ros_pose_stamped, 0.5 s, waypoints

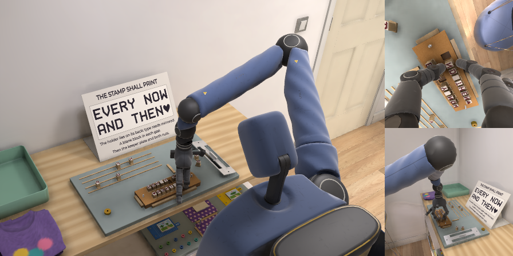R 601 -85 67, 3 0 -100, -88 47 -3, 72, tips 0 -19 177, 15 25 178, -15 126 155. Base. Camera -498 650 1310, 66 -46 -60, -54 -84 6
pose: {position: {x: 0.6014, y: -0.0852, z: 0.0673}, orientation: {x: -0.512, y: 0.859, z: -0.010, w: 0.013}}
gripper: {position: 0.0723}
thumb: {thumb_x: 0.0000, thumb_y: -0.0192, thumb_z: 0.1767}
index: {index_x: 0.0152, index_y: 0.0249, index_z: 0.1777}
middle: {middle_x: -0.0152, middle_y: 0.1263, middle_z: 0.1555}
base: {forward: 0.0000, left: 0.0000, turn_left: 0.000}

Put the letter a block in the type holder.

pose: {position: {x: 0.6042, y: -0.0897, z: 0.0876}, orientation: {x: -0.524, y: 0.852, z: -0.009, w: 0.013}}
gripper: {position: 0.0707}
thumb: {thumb_x: 0.0000, thumb_y: -0.0174, thumb_z: 0.1766}
index: {index_x: 0.0152, index_y: 0.0240, index_z: 0.1779}
middle: {middle_x: -0.0152, middle_y: 0.1265, middle_z: 0.1557}
base: {forward: -0.0001, left: 0.0000, turn_left: 0.000}
